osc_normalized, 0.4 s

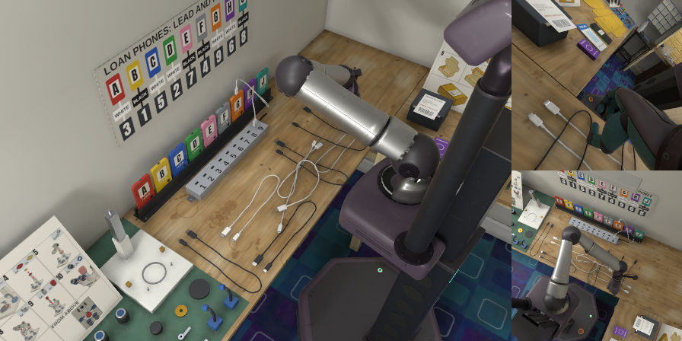R 329 -236 60, 7 3 -100, -96 -26 -7, 11, tips 18 29 106, 18 66 108, 7 43 74, -10 40 66, -22 39 59. Base. Camera -175 811 1168, 45 -47 -76, -72 -69 0

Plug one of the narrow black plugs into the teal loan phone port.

[0.446, 0.154, 0.067, 0.102, -0.153, 0.739, 0.77, 0.000, 0.000, 0.000, 0.000, 0.000, 0.000, 0.000, 0.000, 0.000, 0.000, 0.000, 0.000, 0.000, 0.000, 0.000, 0.000, 0.000, 0.000]
